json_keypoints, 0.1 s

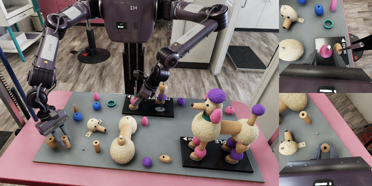R 726 -195 73, 21 36 -91, 86 -50 0, 23. L 463 79 84, -9 -50 -86, -98 17 0, 53. Base. Camera 1154 152 703, -77 -7 -63, -9 100 0
{"right": {"points": [700.6, -238.1, 182.0, 707.2, -183.7, 73.1, 744.7, -205.5, 73.1]}, "left": {"points": [472.8, 139.1, 187.5, 426.5, 85.4, 83.9, 498.7, 72.7, 84.2]}, "base": [0.0, 0.0, 0.000]}

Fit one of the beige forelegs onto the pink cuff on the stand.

{"right": {"points": [682.6, -223.1, 213.7, 695.4, -172.3, 104.8, 720.2, -186.8, 104.7]}, "left": {"points": [476.7, 160.0, 229.4, 430.8, 106.0, 125.9, 503.2, 93.9, 126.1]}, "base": [0.0, -0.1, 0.000]}
